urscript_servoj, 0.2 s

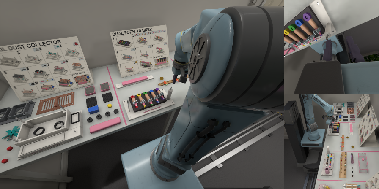R joints 48 -5 16 120 -20 77 -40, 328 -163 144, 0 0 -100, -26 -97 0, 35. Torso joints 296. Base. Camera 12 155 502, 61 -26 -75, -38 -92 0
servoj([0.8428, -0.0933, 0.2735, 2.0873, -0.3527, 1.3472, -0.6982])
rq_move(132)
set_torso([0.296])
set_base([0.000, 0.000, 0.0000])

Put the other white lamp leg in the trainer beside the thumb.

servoj([0.8903, -0.0136, 0.1943, 1.9871, -0.3879, 1.3782, -0.8237])
